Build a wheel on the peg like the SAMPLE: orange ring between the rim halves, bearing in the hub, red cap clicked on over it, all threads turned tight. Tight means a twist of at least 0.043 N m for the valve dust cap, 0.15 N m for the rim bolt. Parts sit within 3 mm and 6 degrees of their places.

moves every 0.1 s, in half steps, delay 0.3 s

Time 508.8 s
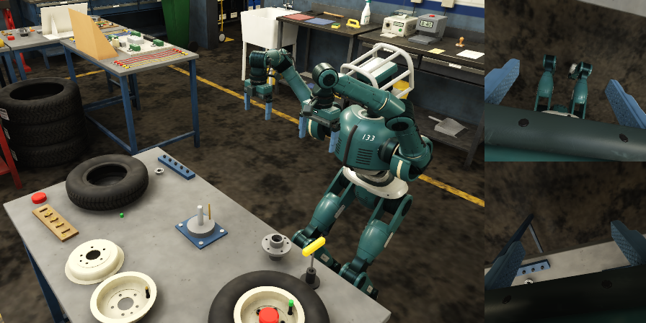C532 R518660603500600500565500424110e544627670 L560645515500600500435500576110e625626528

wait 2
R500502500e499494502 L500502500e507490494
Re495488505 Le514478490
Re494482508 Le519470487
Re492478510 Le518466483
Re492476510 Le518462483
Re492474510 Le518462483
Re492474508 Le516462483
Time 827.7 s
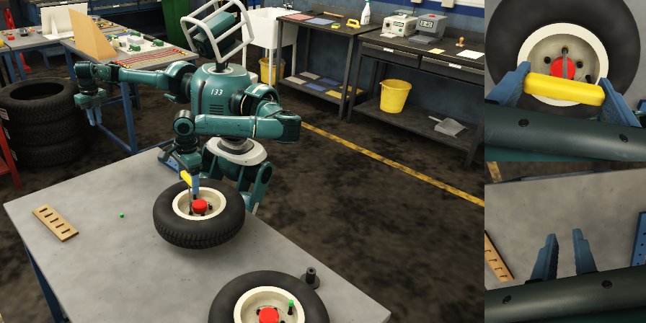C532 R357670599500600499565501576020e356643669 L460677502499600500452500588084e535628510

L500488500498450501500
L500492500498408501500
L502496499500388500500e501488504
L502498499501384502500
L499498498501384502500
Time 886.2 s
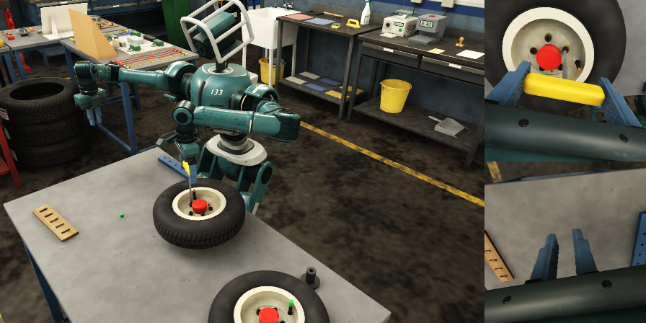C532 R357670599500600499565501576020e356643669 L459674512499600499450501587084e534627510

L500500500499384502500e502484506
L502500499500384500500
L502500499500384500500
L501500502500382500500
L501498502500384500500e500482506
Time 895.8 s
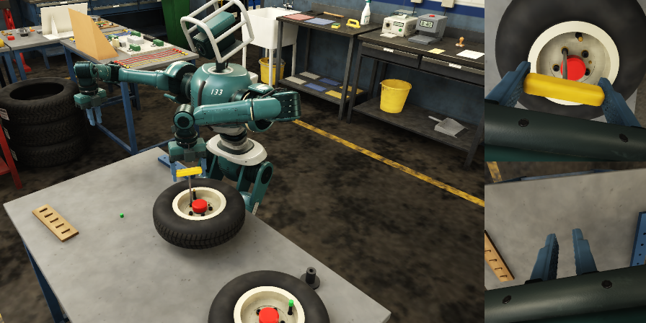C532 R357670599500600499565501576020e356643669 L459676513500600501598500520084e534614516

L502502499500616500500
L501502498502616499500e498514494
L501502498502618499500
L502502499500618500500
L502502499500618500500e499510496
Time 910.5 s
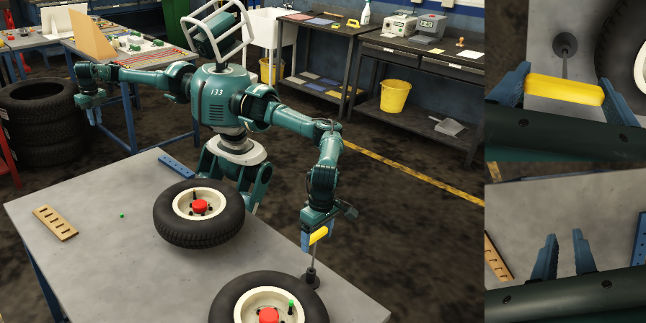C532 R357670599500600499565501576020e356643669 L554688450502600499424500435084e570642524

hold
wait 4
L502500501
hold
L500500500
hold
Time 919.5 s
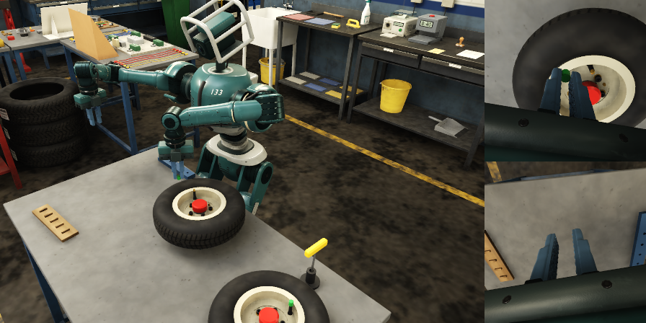C532 R357670599500600499565500576020e356643669 L451683523500600500598500522011e522615514

L514536498500482500500
L504522501
hold
L500500500500500500500
hold
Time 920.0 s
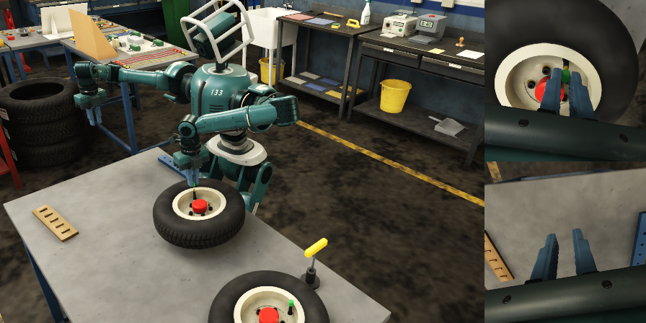C532 R357670599500600499565500576020e356644669 L461690522500600500580500559011e533616514

hold
L499504498
L501508498502500499500
L502510499
L500510500
L500510500
L500508500
L500508500
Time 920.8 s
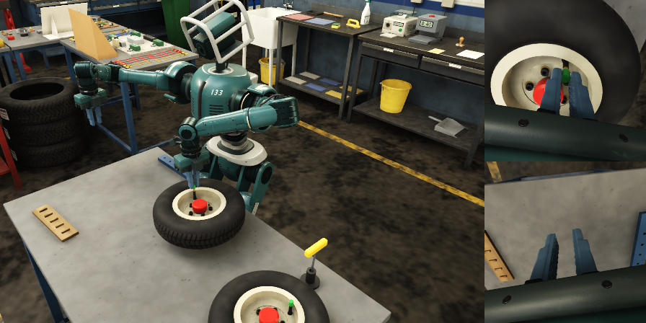C532 R357670599500600499565501576020e356644669 L461692522500600500580499560011e533618514

L500510500
L500510500
L500500500
hold
hold
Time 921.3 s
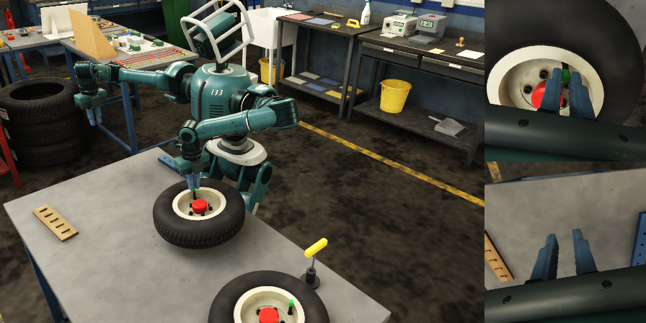C532 R357670599500600499565501576020e356644669 L461694522501600501580499560011e533619513

hold
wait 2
L498500499500548500500
L496502499498598501500
L496502499499616502500
L496502499501618502500e501510498
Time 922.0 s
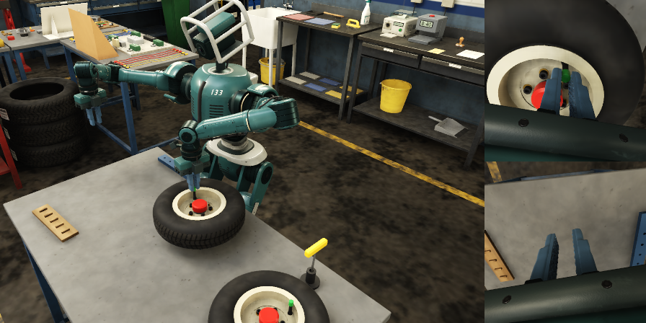C532 R357670599500600499565500576020e356644669 L461694522500600500580499560011e533619513

L496502501500618500500
L498502501500616500500
L498502501500618500500
L498502501500618500500e501510496
L498502501500618500500
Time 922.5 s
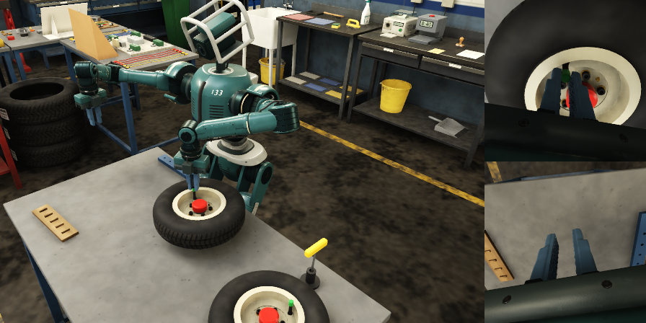C532 R357670599500600499565501576020e356644669 L461694522500600500593500463011e533622512

L500502500500618500500
L500502500500618500500e499512498
L499502498500616500500
L499502498500616500500
L499502498500616500500e499508498
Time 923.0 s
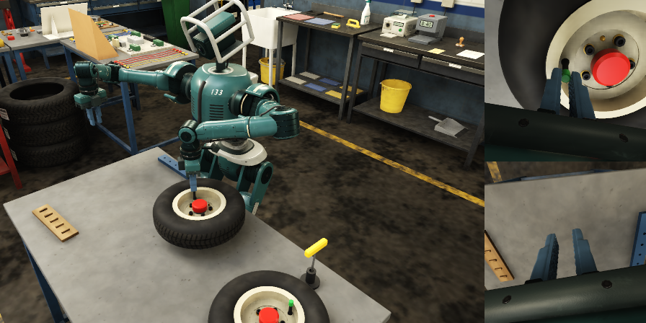C532 R357670599500600499565501576020e356643669 L460694522500600500508500400011e534626511

L499502498499618498500
L499502498499616498500
L499502496500616500500e502504499
L499502496500618500500
L501502496500618500500
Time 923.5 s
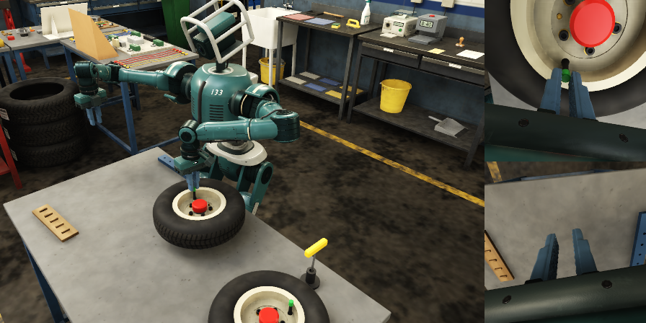C532 R357670599500600499565501576020e356644669 L460694523500600500415500448011e534628510

L501502498500616500500
L499502498500616500500e499506498
L499502496500618500500
L499502496498618501500
L499502498498608501500e500506500
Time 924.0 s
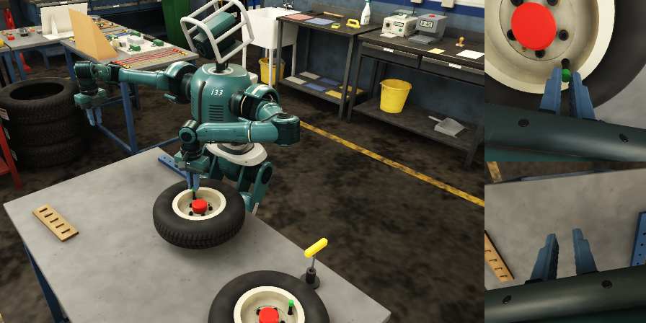C532 R357670599500600499565501576020e356644669 L461694523500600500415500552011e535631510

L499502498500568500500
hold
L499502498498504501500
hold
hold
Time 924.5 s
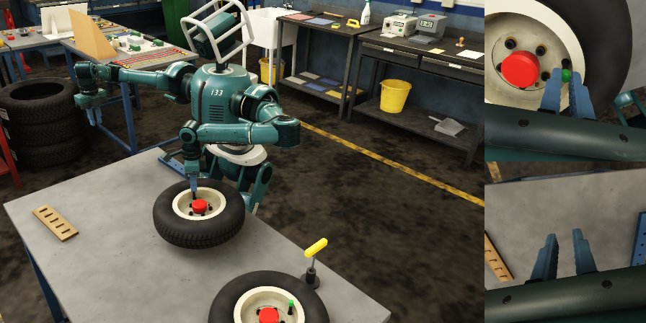C532 R357670599500600499565501576020e356644669 L461694522500600500493500600011e535632510

L499502498500500500510
L499502498500492500507
L500502500500450500500
L498500501500406500500
L498500501500386500500e496490501
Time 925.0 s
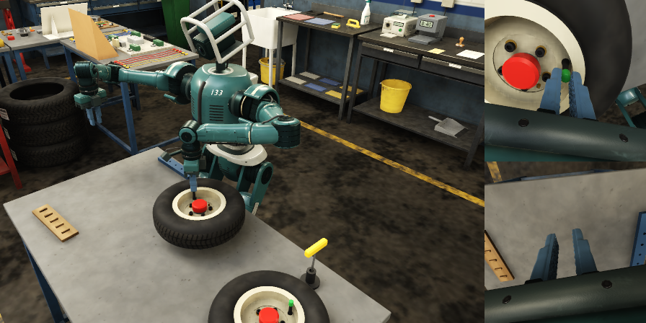C532 R357670599500600499565501576020e356644669 L461694522500600500495500600016e535632510

L500500500500384500500
L500500500500384500500e499488502
L500500500500382500500
L500498500500382500500
L500500500500384500500e501490502
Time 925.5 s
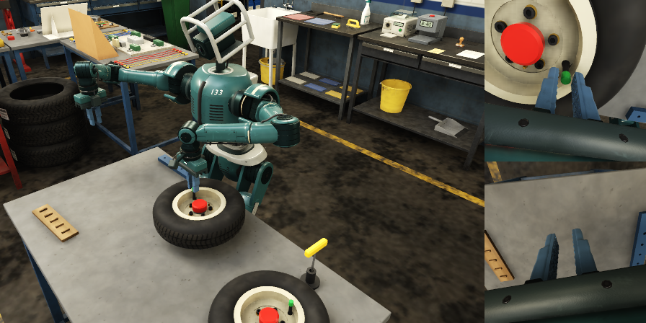C532 R357670599500600499565501576020e356643669 L460695522500600500425500566018e534631510

L500500500500382500500
L500500500498382501500
L500500500498382501500e501490502
L500500500501382502500
L501500502501384502500e501488504
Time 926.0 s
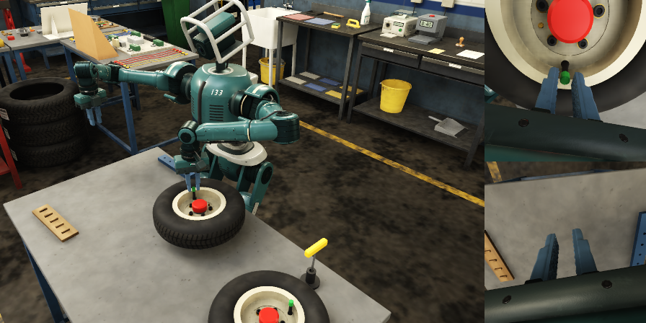C532 R357670599500600499565501576020e356644669 L460695522500600500407500463018e534629510

L500500500500382500500
L500498500500382500500
L500500500500382500500e499488502
L500502500500384500500
L500500500500384500500
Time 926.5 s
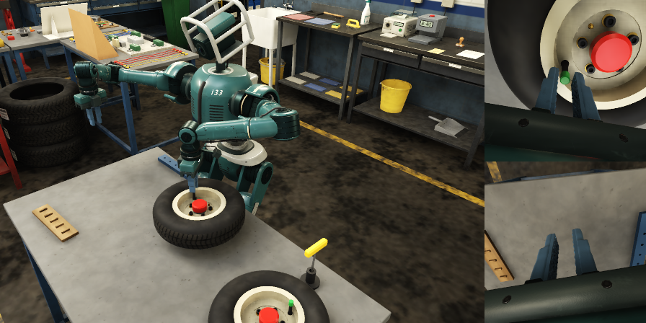C532 R357670599500600499565500576020e356644669 L460695522500600500492500400018e534626511

L500500500500382500500e499486504
L500500500498382501500
L500500500498382501500
L500500500500382500500e497486505
L500500500501382502500
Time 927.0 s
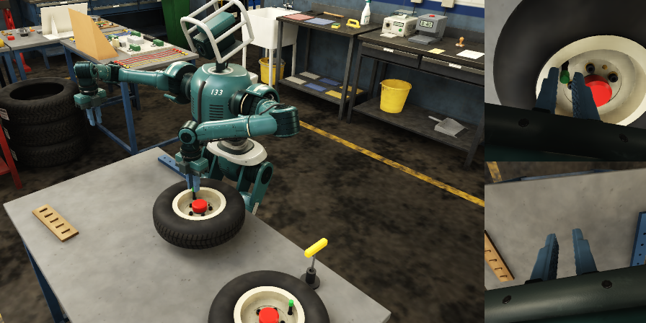C532 R357670599500600499565500576020e356644669 L461695522500600500585500448018e533623512

L500498500501382502500
L500500500500384500500e495482505
L500500500500392500491
L500500500500430500500
L500500500
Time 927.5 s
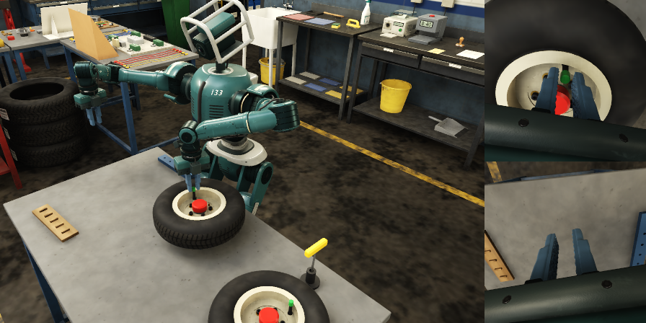C532 R357670599500600499565501576020e356644669 L461695522499600500584501554018e533620513

hold
L500500500500508500497
L500500500500550500500
L500500500500594500500
L500500500500614500500e501514496
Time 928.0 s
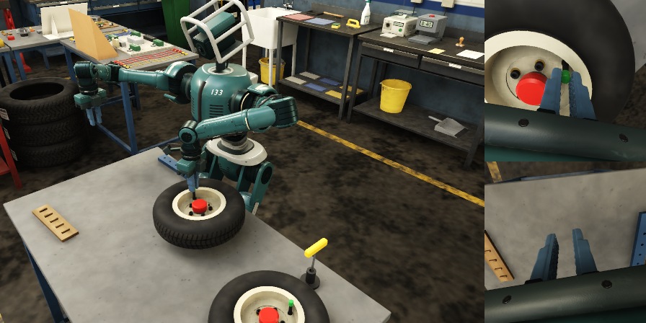C532 R357670599500600499565500576020e356644669 L461695522500600500546500589012e532617514

L500500500500618500500
L500500500500618500500
L500500500500618500500e501510498
L500500500499620498500
L502500499499618498500
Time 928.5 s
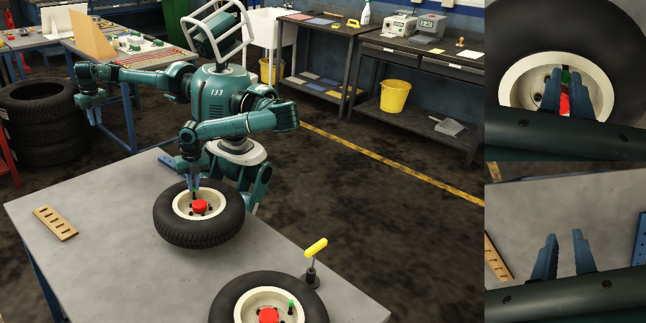C532 R357670599500600499565500576020e356644669 L460695522500600500596500528011e533621512

L502500499500618500500e503510497
L502500499500618500500
L502500499500618500500
L502500499500620500500e503510497
L502500499500618500500
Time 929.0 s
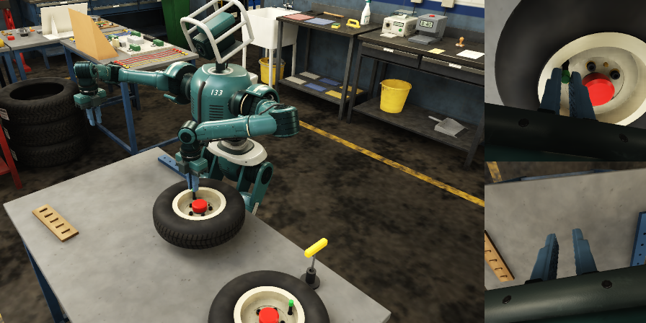C532 R357670599500600499565501576020e356644669 L460695522500600500567500426011e533624511

L502502499499618498500
L501502498499618498500e499508498
L501502498500618500500
L501502498500618500500
L501502498500620500500e498508499
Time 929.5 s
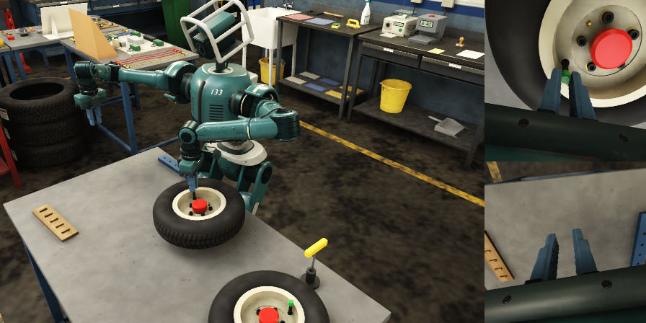C532 R357670599500600499565500576020e356643669 L460695523500600500463500407011e534627510

L501502498499618498500
L501502498498618501500
L501502498500618500500e502506499
L499502498499618498500
L499502498499620498500
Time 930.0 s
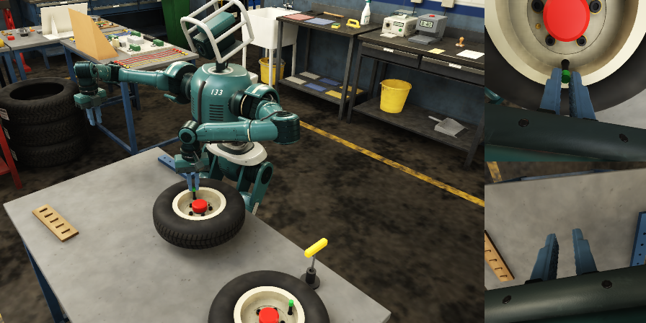C532 R357670599500600499565501576020e356643669 L461695523500600500400500492011e534630510

L499502498500618500500e499508498
L499502498500618500500
L499502498500610500500
L499502498500570500500
hold
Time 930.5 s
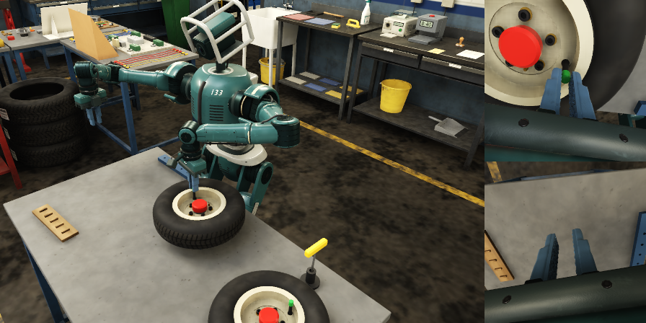C532 R357670599500600499565501576020e356644669 L461695523500600500449500586011e534632510

hold
hold
L499502498500500500507
L499502498500494500500
L500502500500452500500e499490502
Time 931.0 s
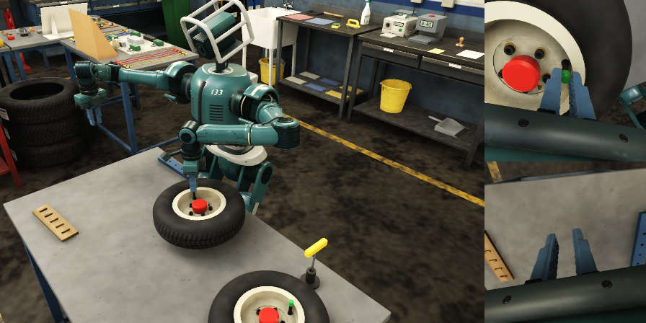C532 R357670599500600499565501576020e356644669 L461695522500600500500500600011e535633509

L500500500498406501500
L498498501498384501500
L498500501501382502500e501488502
L500500500501382502500
L501498502500382500500
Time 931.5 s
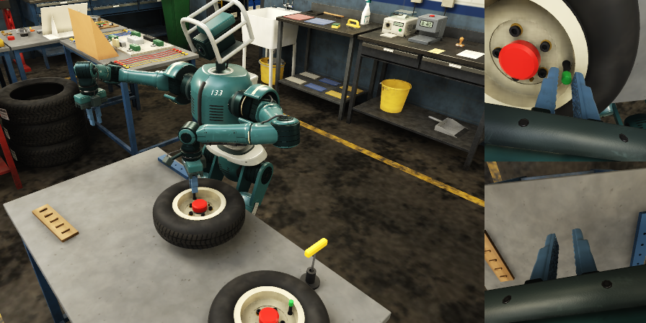C532 R357670599500600499565501576020e356644669 L461695522500600499455501589018e534632510

L501500502500382500500
L500500500500380500500e501490502
L499500498501380502500
L499500498501380502500
L502500499500382500500e499490502
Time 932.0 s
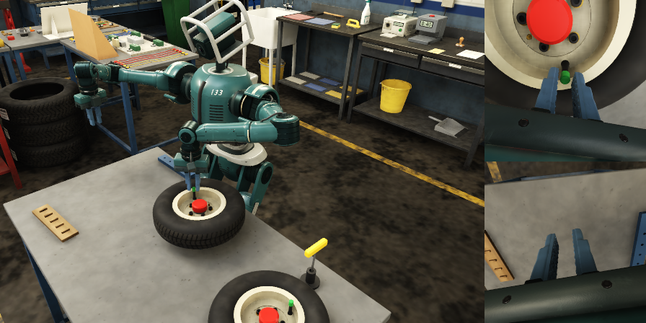C532 R357670599500600499565500576020e356644669 L461695522500600500400500499018e534630510

L500500500500382500500
L499500502500382500500e499486502
L500500500500382500500
L500500500500382500500
L500500500500382500500e501486504
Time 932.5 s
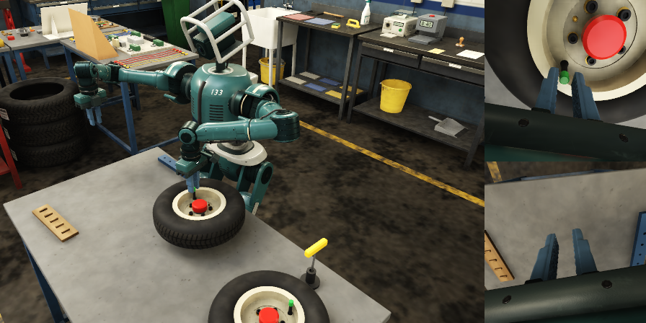C532 R357670599500600499565501576020e356643669 L461695522500600500457500410018e534628510

L500500500498382501500
L500498500498380501500
L500500500500382500500
L500500500501382502500e499486504
L500500500500382500500
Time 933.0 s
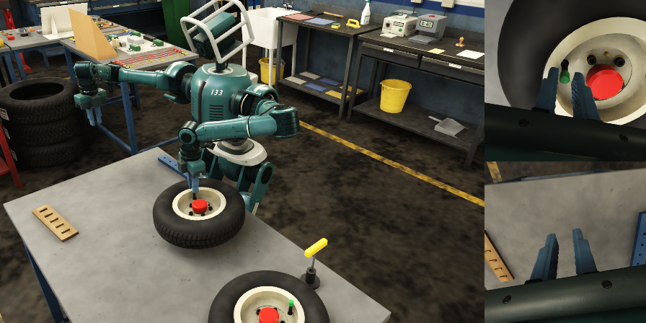C532 R357670599500600499565500576020e356644669 L461695522500600499562500422018e533624511

L500500500500382500500
L500500500500380500500e497486505
L500500500500382500500
L500500500500382500500
L500500500500390500491e497486505
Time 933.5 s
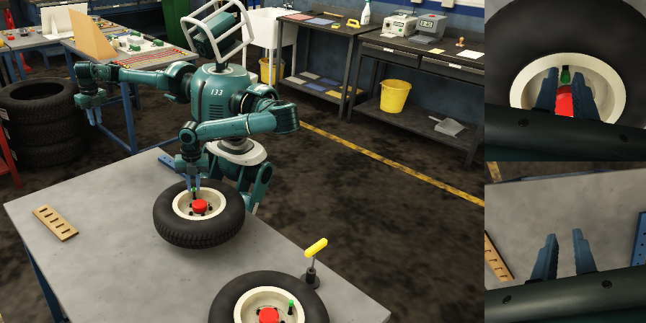C532 R357670599500600499565501576020e356643669 L461695522500600500598500522018e533622512

L500500500500430500500
hold
hold
L500500500500508500500
L500500500500550500497
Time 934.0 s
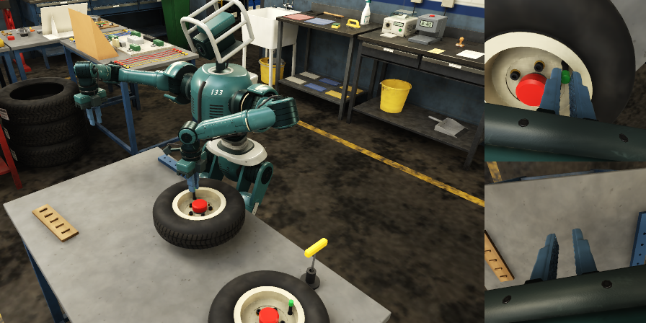C532 R357670599500600499565501576020e356644669 L461695522500600500547500588012e532618513

L500500500500594500500
L500500500500614500500e503510497
L500500500500618500500
L500500500500618500500
L500500500500618500500e503512495
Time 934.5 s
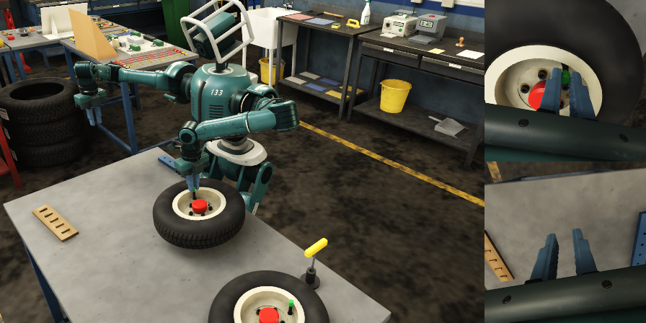C532 R357670599500600499565500576020e356644669 L461695522500600500582500558012e533620513

L500500500500620500500
L500500500500620500500
L500500500500618500500e503510497
L502500499500618500500
L502500499500618500500
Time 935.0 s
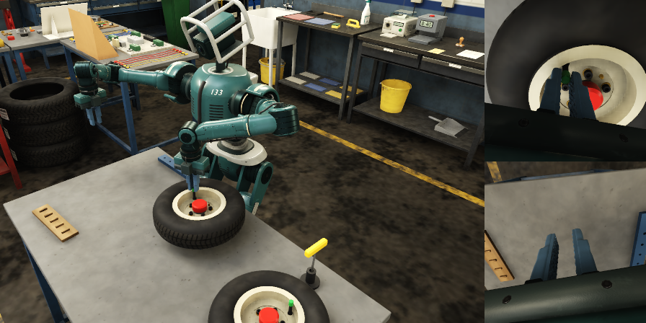C532 R357670599500600499565501576020e356643669 L460695522500600500587500451012e533623512

L502500499500618500500e502506499
L502500499500618500500
L501500498499618498500
L501500498499618498500
L501500498500618500500e501510498
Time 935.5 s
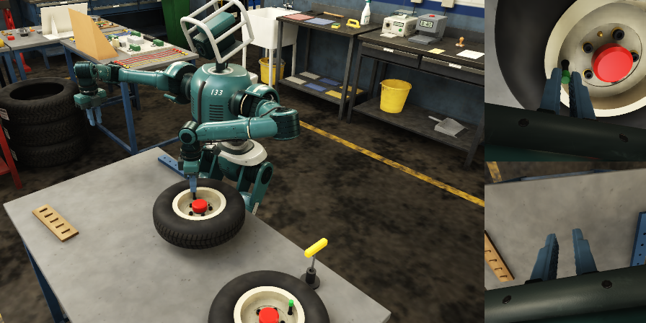C532 R357670599500600499565500576020e356644669 L460695522500600500495500400012e534626511

L501500498500618500500
L501500498500618500500e500502500
L499500498500618500500
L499500498500618500500
L499500498500618500500
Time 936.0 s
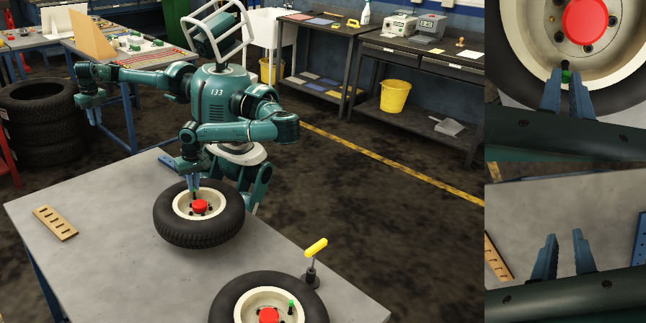C532 R357670599500600499565501576020e356643669 L461695523500600500408500460012e534629510

L499500498498618501500e500502500
L499500498498620501500
L499502498498620499500
L499502498499618498500
L499502498499608498500e499504498
